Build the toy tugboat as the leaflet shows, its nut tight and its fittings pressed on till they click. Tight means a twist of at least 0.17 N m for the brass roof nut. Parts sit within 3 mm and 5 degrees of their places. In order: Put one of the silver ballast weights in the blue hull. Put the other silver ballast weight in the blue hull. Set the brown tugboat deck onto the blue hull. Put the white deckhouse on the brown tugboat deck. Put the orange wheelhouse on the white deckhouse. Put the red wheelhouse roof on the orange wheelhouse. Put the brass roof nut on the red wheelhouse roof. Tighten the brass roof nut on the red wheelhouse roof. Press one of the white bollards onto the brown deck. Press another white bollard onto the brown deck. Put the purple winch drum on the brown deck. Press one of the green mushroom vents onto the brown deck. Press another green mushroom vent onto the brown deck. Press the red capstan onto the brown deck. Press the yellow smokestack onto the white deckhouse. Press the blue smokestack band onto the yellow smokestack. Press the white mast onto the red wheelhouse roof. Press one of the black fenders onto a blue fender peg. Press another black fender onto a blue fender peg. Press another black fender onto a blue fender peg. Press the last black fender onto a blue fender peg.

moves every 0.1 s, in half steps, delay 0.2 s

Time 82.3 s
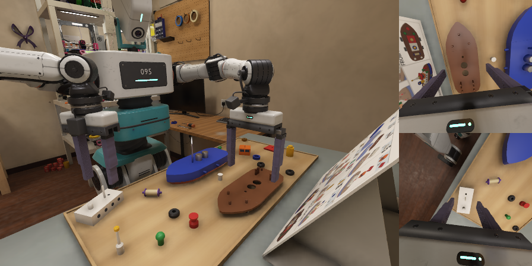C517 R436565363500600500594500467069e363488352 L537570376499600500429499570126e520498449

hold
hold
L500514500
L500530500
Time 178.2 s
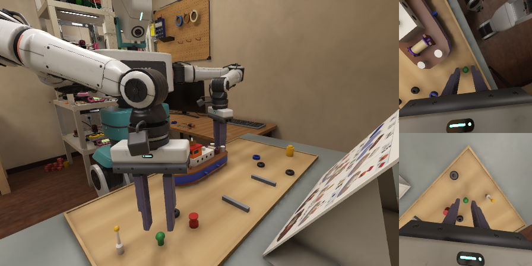C517 R479575332500600500400500508035e410483349 L523582453500600500457500590035e551504521

hold
hold
L500500500500500500465
hold
hold
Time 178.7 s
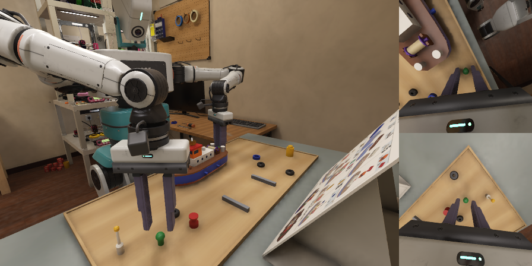C517 R479575332500600500400500508035e410483349 L523584453500600500457500590035e551505521

hold
hold
hold
L498490501
L498472501
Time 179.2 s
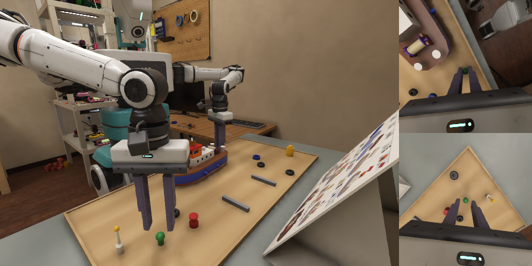C517 R479575332500600500400500508035e410483349 L523584453500600500457500590017e551505521

L495446491
L486420478
L469416458501498502500
L450430434
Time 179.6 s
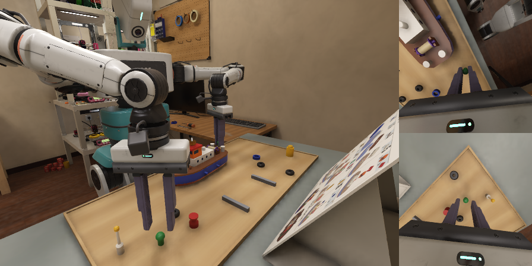C517 R479574332500600500400500508035e410483349 L522575451500600500457500590017e551502521

L440442419e495460390
L436446416500498500500
L437446418500496500500
L437448418498496501500
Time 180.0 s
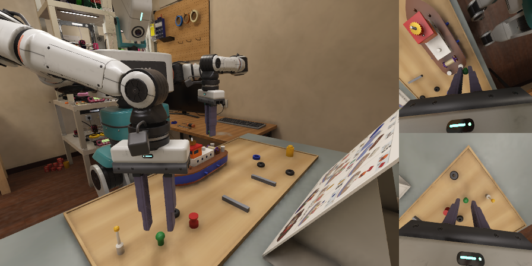C517 R479575331500600500400500508035e410483349 L510559436500600501456499590017e551494503

L436448416
L438446415498498501500
L438460415500496500500
L435486414
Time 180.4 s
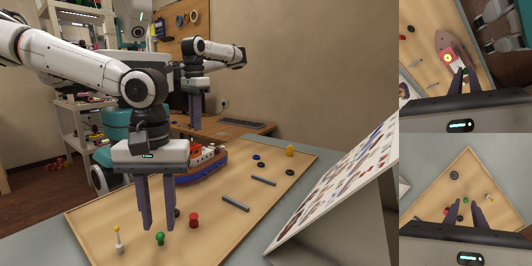C517 R479574332500600500400500508035e410483349 L496547418500600501454499589017e543486479

L445528429497498499500
L469576458
L488602481
L499600494
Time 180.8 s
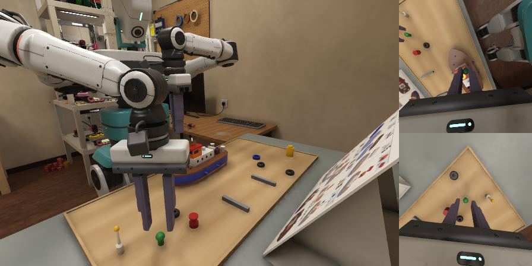C517 R479575331500600500400500508035e410483349 L483548401500600501452499588017e530484460

L500574500
L501540502
L501518502
hold
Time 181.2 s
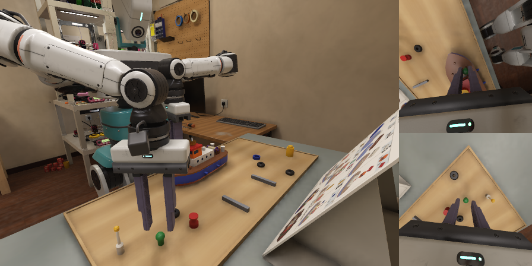C517 R479575332500600500400500508035e410483349 L482567400500600500452500588017e530494457

hold
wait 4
L501500502
hold
hold
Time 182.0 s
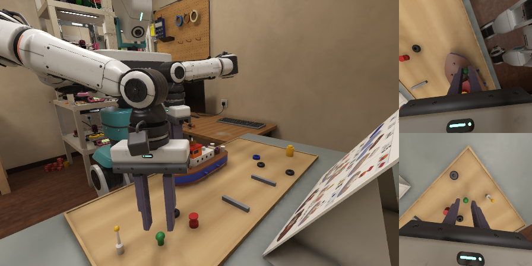C517 R479575332500600500400500508035e410484349 L482568400500600500452500588017e530495458

hold
L500506500
L501512502
L501516502
L500520500
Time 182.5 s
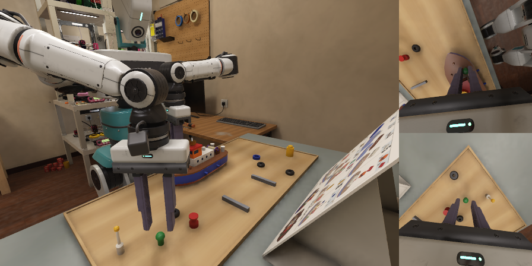C517 R479575332500600500400500508035e410484349 L482569400500600500452500588017e530496458

L500530500
L500538500
L501534502
L501532502
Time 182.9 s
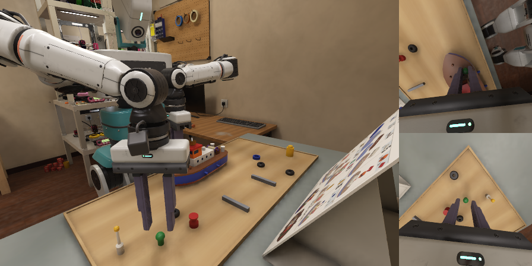C517 R479574332500600500400500508035e410483349 L482572400500600500452500588017e530498458

L501518502
L501506502
L501502502
hold
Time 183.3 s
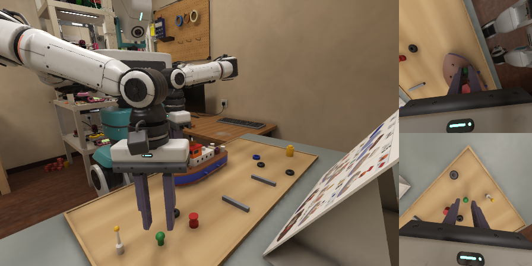C517 R479575332500600499400500508035e410484349 L482572400501600499452501588017e530498458

hold
hold
R499512498
R499526498
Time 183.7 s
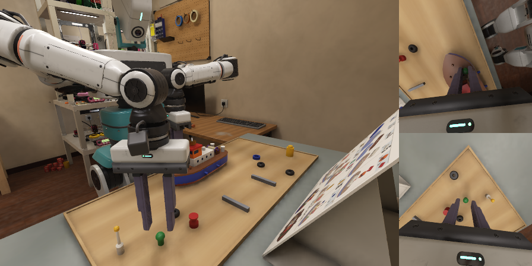C517 R479574332500600500400500508035e410484349 L482572400500600499452501588017e530498458

R497538499
R500540500e499532494
R500530500
R499514498
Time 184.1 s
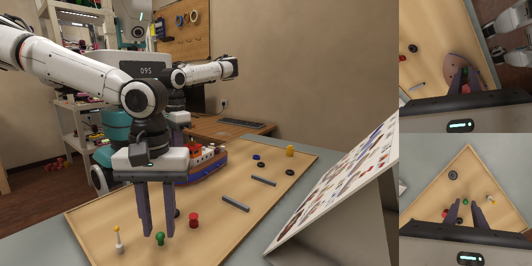C517 R479579331500600500400500508035e410486349 L482572400500600500452501588017e530498458

R502504499
hold
hold
hold
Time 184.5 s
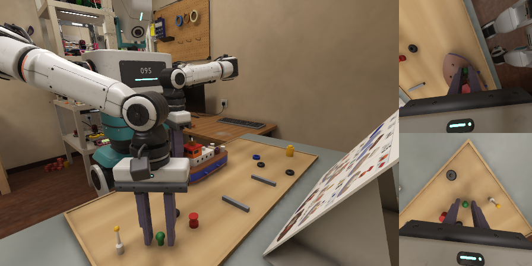C517 R479584331500600500400500508035e410490348 L482572400500600499452501588017e530498458

R500500500500500500465 L501502502503500501510
L501502502503500501508
hold
L501502502500500500500
hold
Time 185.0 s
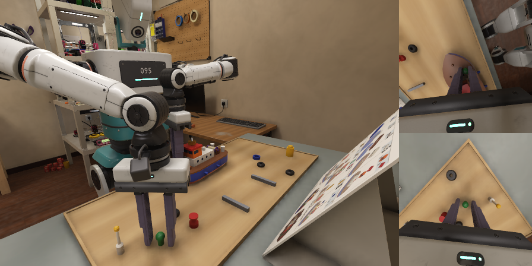C517 R479584331500600500400500508035e410490348 L482572400500600500452500588017e530498458

hold
L499488498
L499470498
R501490502 L500442500e496460500
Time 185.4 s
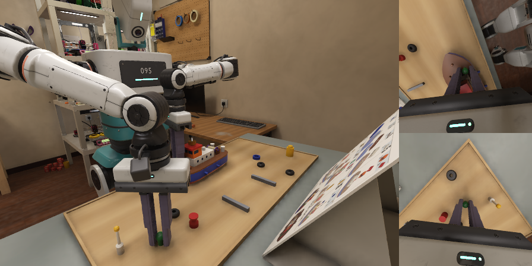C517 R479584331500600500400500508017e410490348 L482573401500600500452500588025e530498458

R500470504 L500410500e495446503
R505458527 L513398504
R516458566500504500500 L538410512
R523466596501506502500 L568446523
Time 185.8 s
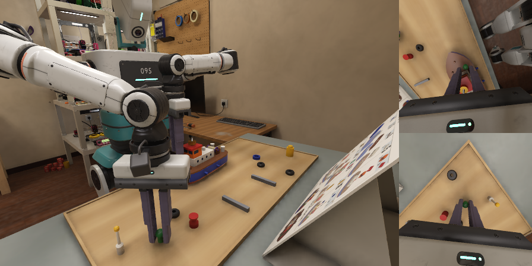C517 R479581332500600500400500508017e410488348 L482560400500600500452500588025e530490459

R526474611501506502500 L594490533
R525480613502506499500 L607520537500502500500
R526480615502508499500 L612528537
R524480616503508501500 L609528536502502499500
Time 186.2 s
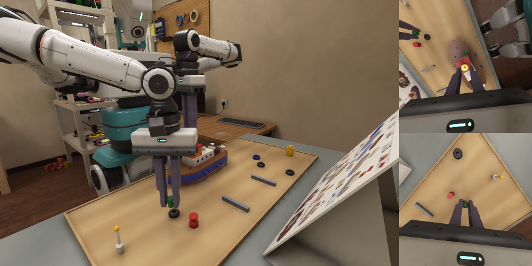C517 R483573351500600499401500512017e412482351 L496548405500600500452500588025e537485468

R526480615501506502500e550472531 L611526535502502499500
R524482607500506500500e552472534 L612526537
R520486595502506499500e546480532 L612526537500502500500
R514496567 L609524536
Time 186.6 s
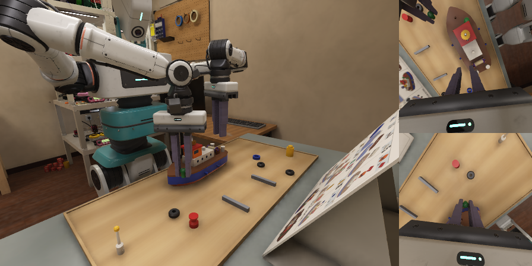C517 R489568376500600499402500517017e422476356 L521554413500600500454500589025e546491484

R507506530 L609524536501502497500
R501510506 L611524535501502497500
L611526535499502498500
L612526537499502498500
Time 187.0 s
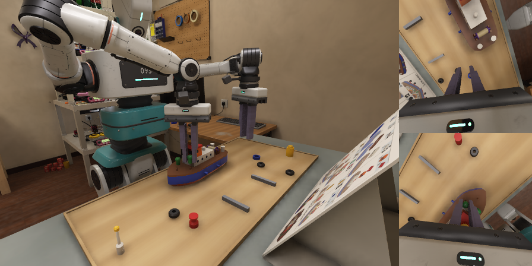C517 R493567391500600500402500520017e429473361 L546559421499600500455500589025e550495496

L610526538
L609526536502502499500
L608524534
L592520529499502498500
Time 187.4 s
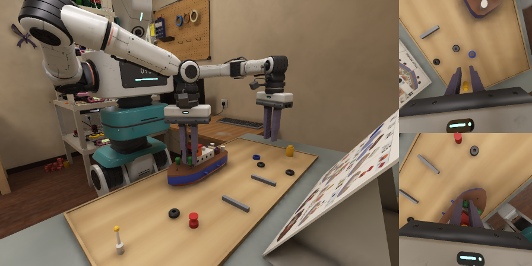C517 R492568391500600500402500520017e429473361 L571565429499600500456500590025e551498501

L565514520
L537508510
hold
L502500499
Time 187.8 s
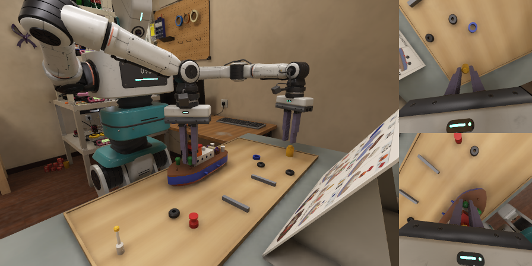C517 R493568391500600500402500520017e429473361 L591570436499600500457499590025e550501499

hold
hold
R500506500
R500512500
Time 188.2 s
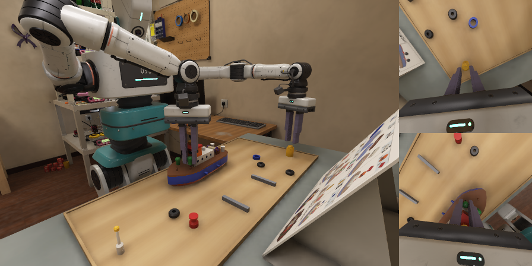C517 R492568391500600500402500520017e429473361 L593570436500600500457500590025e550501498

R500518500
R500522500
R500530500
R500536500
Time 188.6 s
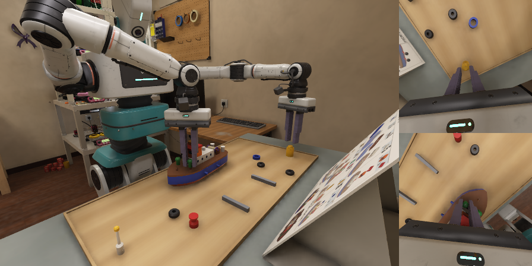C517 R492571391500600500402500520017e430475361 L593570436500600500457500590025e550501498

R502534499
R500530500
R500518500
R500506500
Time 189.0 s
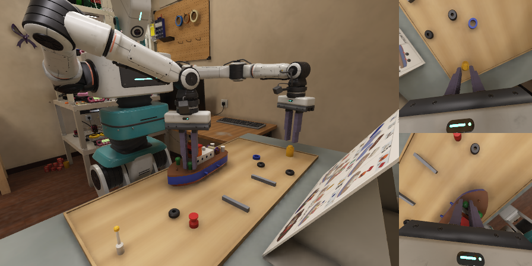C517 R492572391500600500402500520017e431476361 L592569436500600500457500590025e550501498

R500502500
hold
hold
hold
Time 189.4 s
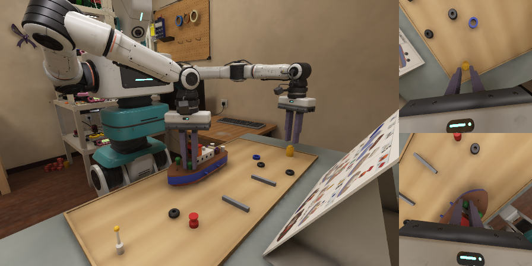C517 R492572391500600500402500520017e430476360 L593570436500600500457500590025e550501498

R502502499500500500521
hold
hold
hold
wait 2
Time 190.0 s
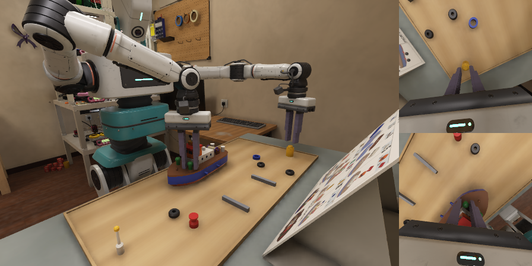C517 R493573391500600500402500520036e430476360 L593570436500600500457500590025e550501498

R498496501
R500482500
R501466493
R503452467
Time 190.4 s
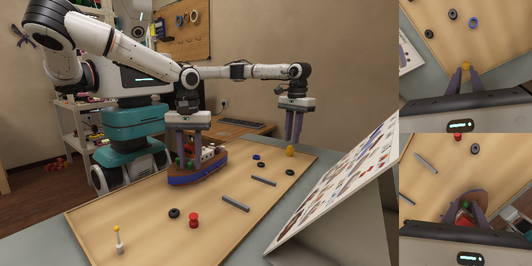C517 R492572391500600500402500520038e430476360 L593570436500600500457500590025e550501498

R504450439500502500500
R506482416501504502500
R509516401500504500500
R508534394500504500500
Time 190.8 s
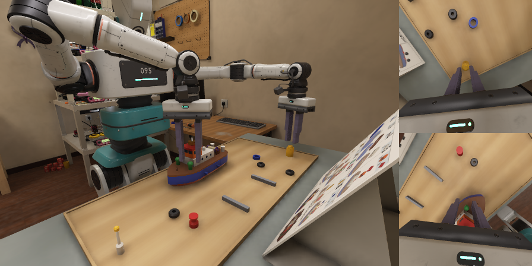C517 R493563384500600500402500520038e426473359 L592570436500600500457500590025e550501498

R507536393500504500500
R508536394498504501500
R508534403497504499500
R505526427
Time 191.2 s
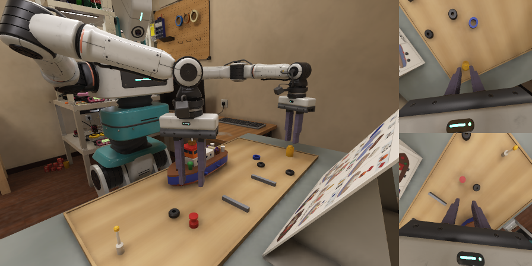C517 R495569358500600501403499524038e423480355 L592570436500600500457500590025e550501498

R503516453
R502506478
hold
hold
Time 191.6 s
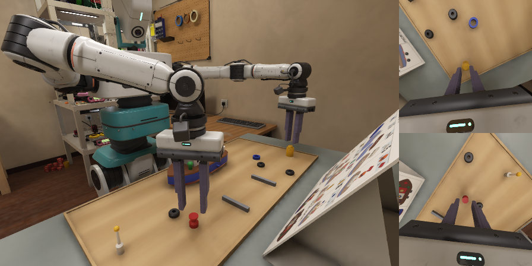C517 R495574344500600501403500525038e424487354 L593570436500600500457500590025e550501498

hold
R500514500
R500528500
R500538500
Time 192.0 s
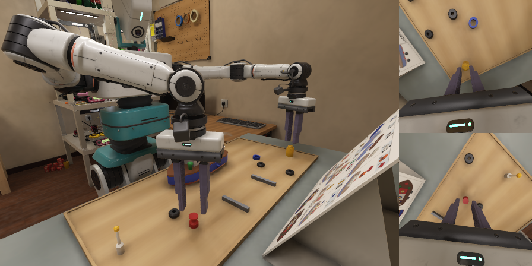C517 R496575343500600500403500525038e424487354 L593570436500600500457500590025e550501498

R500542500
R500532500
R500516500
R500504500
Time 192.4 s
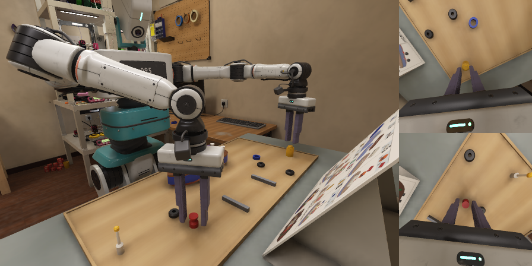C517 R496583344500600500403500525038e425491353 L593570436500600500457500590025e550501498

hold
hold
R500500500500500500462
hold
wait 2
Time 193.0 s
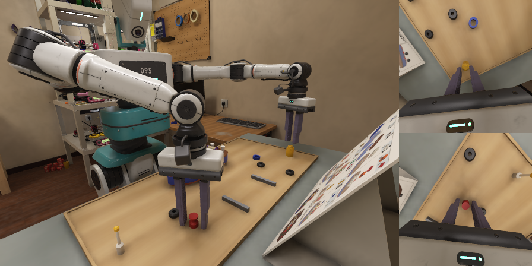C517 R496584343500600500403500525038e425492353 L593570436500600500457500590025e550501498

hold
hold
R500490500
R499470503
R491456527e484464499
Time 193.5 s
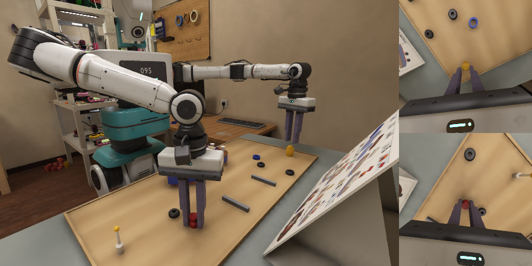C517 R496584343500600500403500525021e425492353 L593570436500600500457500590025e550501498

R480454565500498500500e479452499
R472460593501496502500
R467468605501496502500
R465472611501496502500
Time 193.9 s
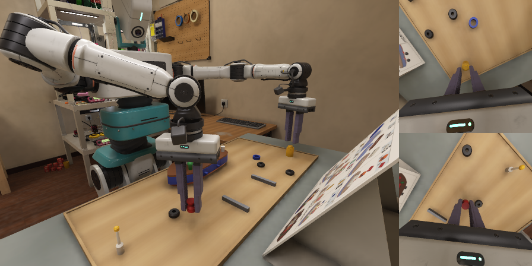C517 R494576351501600499403501525021e422485353 L593570436500600500457500590025e550501498

R465474615503494501500
R469478609
R470484594501496502500
R479494567
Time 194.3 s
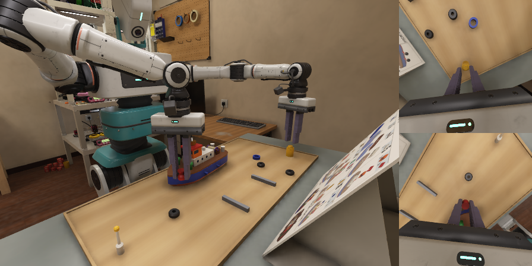C517 R486569375500600499402501521021e419476354 L592570436500600500457500590025e550501498

R492506531
R499510507e503500501
Re501498502
hold
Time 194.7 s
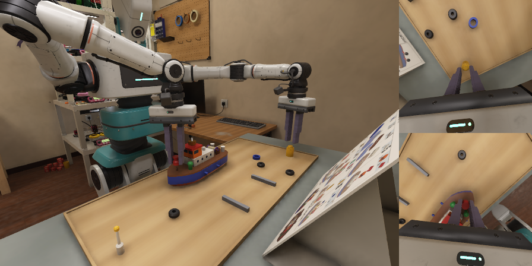C517 R482568390500600499402500519021e421472357 L592570436500600500457500590025e550501498

hold
R500508500
R500514500
R500518500
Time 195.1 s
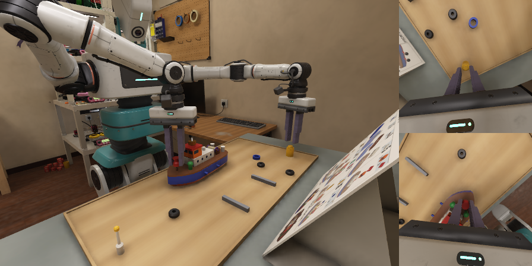C517 R482568390500600500402500519021e421472357 L592570436500600500457500590025e550501498

R500520500
R500530500
R500538500
R501534497
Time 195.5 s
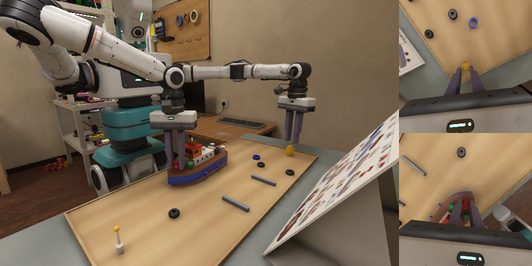C517 R482572390499600500402500519021e422474357 L592570436500600500457500590025e550501498

R499532498
R499518498
R499506498
R501502497
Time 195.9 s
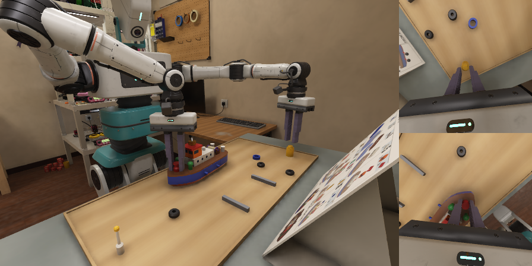C517 R482573390500600499402500519021e422475357 L592570436500600500457500590025e550501498

hold
hold
hold
L500500500500500500519
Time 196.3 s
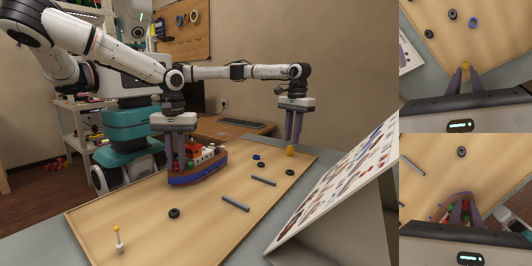C517 R482573390500600500402500519021e422475357 L592570436500600500457500590025e550501498

hold
hold
hold
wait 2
L502504499
